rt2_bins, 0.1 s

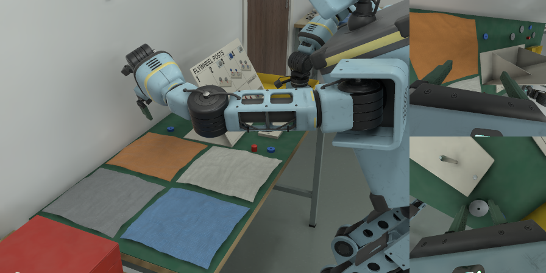R 362 -330 12, 0 0 -100, 78 -63 0, 46. L 677 128 186, 11 -52 -85, -29 -83 47, 110. Base. Camera -61 1188 721, 43 -78 -46, -88 -47 -4

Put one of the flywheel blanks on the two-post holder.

0 128 127 128 129 129 128 159 128 128 128 128 128 128 0 128 128 128
